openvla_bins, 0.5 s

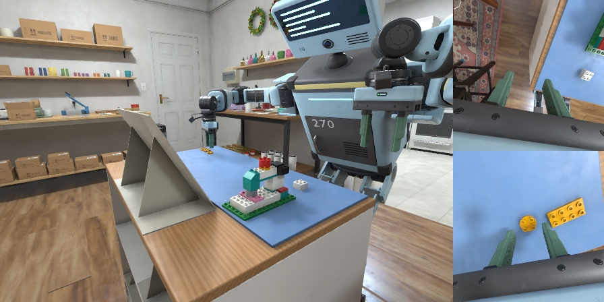R -85 -32 1158, 2 97 26, -38 -23 90, 45. L 338 -16 503, 3 97 24, -60 -18 78, 49. Base. Camera 304, -2 -97 -24

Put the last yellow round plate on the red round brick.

128 149 133 128 128 128 104 128 128 128 128 128 128 114 128 128 128
